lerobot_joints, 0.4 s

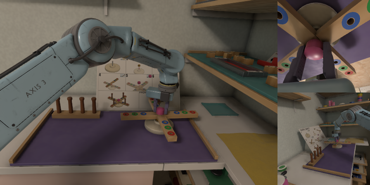R joints 34 58 -23 56 -2 82 125, 549 -467 86, 1 0 -100, -39 -92 0, 32. Torso joints 520. Camera -78 -294 418, 92 -9 -38, -8 -100 5
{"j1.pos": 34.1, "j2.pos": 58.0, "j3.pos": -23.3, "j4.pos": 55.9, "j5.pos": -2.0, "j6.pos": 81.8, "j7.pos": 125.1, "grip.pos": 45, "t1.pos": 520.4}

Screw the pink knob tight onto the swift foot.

{"j1.pos": 32.2, "j2.pos": 57.6, "j3.pos": -27.3, "j4.pos": 57.9, "j5.pos": 2.3, "j6.pos": 81.1, "j7.pos": 138.9, "grip.pos": 38, "t1.pos": 520.5}
